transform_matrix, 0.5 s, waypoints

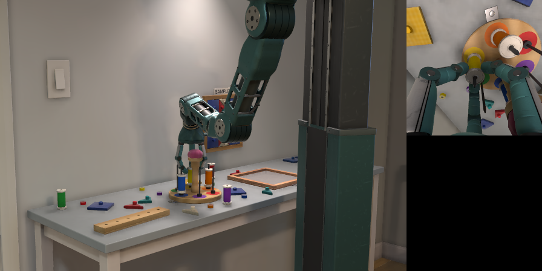R 158 -482 83, 2 2 -100, 32 95 2, 23, tips 0 -19 152, 18 10 152, -17 10 153. Base. Camera 650 1326 481, -28 -95 -15, -96 28 1
matrix: -0.948 0.316 0.018 0.158 0.317 0.948 0.016 -0.482 -0.012 0.021 -1.000 0.083; gripper: 0.023; thumb: 0.000 -0.019 0.152; index: 0.018 0.010 0.152; middle: -0.017 0.010 0.153
base: 0.000 0.000 0.000

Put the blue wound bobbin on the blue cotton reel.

matrix: -0.948 0.317 0.018 0.158 0.317 0.948 0.014 -0.482 -0.013 0.019 -1.000 0.082; gripper: 0.033; thumb: 0.000 -0.024 0.152; index: 0.022 0.012 0.152; middle: -0.022 0.013 0.153
